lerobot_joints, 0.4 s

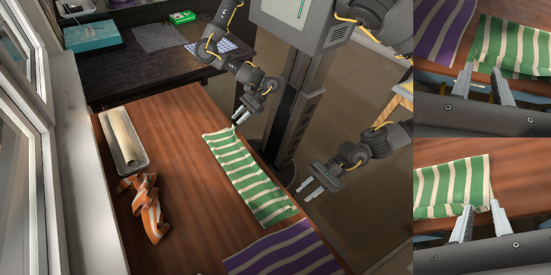R joints 44 -5 -131 103 -1 -111 133, 290 20 860, 77 -2 -64, -3 -100 0, 28. L joints -45 48 -9 113 13 -17 42, 304 447 860, 77 -3 -63, -3 -100 0, 29. Torso joints 892. Camera 783 602 1606, -32 -57 -76, -86 51 -1
{"right_j1.pos": 44.1, "right_j2.pos": -5.1, "right_j3.pos": -131.1, "right_j4.pos": 102.5, "right_j5.pos": -1.0, "right_j6.pos": -111.5, "right_j7.pos": 133.3, "right_grip.pos": 26, "left_j1.pos": -45.3, "left_j2.pos": 48.1, "left_j3.pos": -9.2, "left_j4.pos": 112.6, "left_j5.pos": 13.1, "left_j6.pos": -17.0, "left_j7.pos": 41.9, "left_grip.pos": 26, "t1.pos": 892.3}

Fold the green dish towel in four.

{"right_j1.pos": 43.5, "right_j2.pos": -3.9, "right_j3.pos": -128.2, "right_j4.pos": 106.1, "right_j5.pos": -0.5, "right_j6.pos": -113.2, "right_j7.pos": 130.5, "right_grip.pos": 26, "left_j1.pos": -48.4, "left_j2.pos": 50.8, "left_j3.pos": -7.4, "left_j4.pos": 116.4, "left_j5.pos": 12.2, "left_j6.pos": -20.3, "left_j7.pos": 44.4, "left_grip.pos": 26, "t1.pos": 892.2}
